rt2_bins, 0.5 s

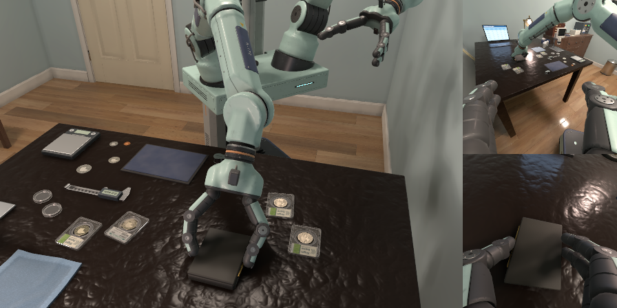R 825 -558 29, 45 -48 -75, -64 -76 11, 86, tips 0 -58 177, 15 49 178, -15 53 178. L 502 24 249, 17 -91 -38, -97 -23 12, 152, tips 0 92 177, 15 -91 178, -15 -91 178. Camera 1291 -774 590, -74 39 -55, 47 88 -1

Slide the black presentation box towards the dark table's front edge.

0 116 141 144 128 128 130 153 128 134 127 128 121 128 128 121 128 128 128 128 128 128 128 0 128 128 128 128 128 128 128 128 128
